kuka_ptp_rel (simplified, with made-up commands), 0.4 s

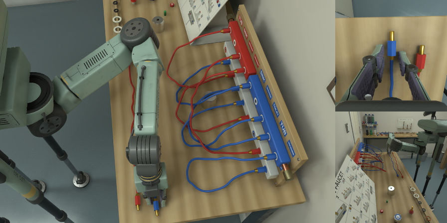R joints -30 106 78 129 -105 -78 -9, 521 -267 22, 4 -21 -98, -100 2 -4, 26. Torso joints 585. Base. Camera 516 -519 935, 8 51 -86, 99 -16 0

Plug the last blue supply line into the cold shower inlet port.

PTP_REL {A1 0.01, A2 -0.08, A3 0.06, A4 0.07, A5 0.12, A6 -0.03, A7 0.45}
GRIP(0.0)
